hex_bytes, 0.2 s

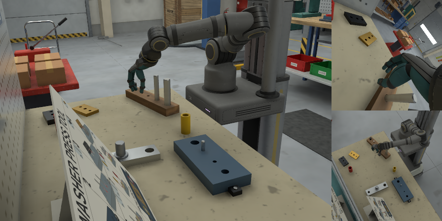R -112 354 1065, 0 100 1, -70 0 72, 26, tips 13 20 104, 20 58 106, 6 59 105. Base. Camera 442, -1 38 92, 100 3 0

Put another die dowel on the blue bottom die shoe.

6B19B97E980B8019CDACF800800800800800800800800800800800800
